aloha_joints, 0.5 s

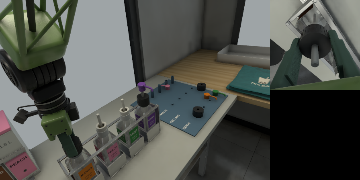R joints -20 34 99 0 47 -62, 810 267 172, 1 0 -100, 99 -15 1, 45. Torso joints 543. Base. Camera 440 237 500, 78 -39 -49, -51 -85 -13
[-0.342, 0.596, 1.723, -0.001, 0.815, -1.075, 0.43, 0.543, 0.000, 0.000, 0.000]

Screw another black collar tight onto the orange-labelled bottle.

[-0.341, 0.597, 1.722, 0.002, 0.824, -0.264, 0.36, 0.543, 0.000, 0.000, 0.000]
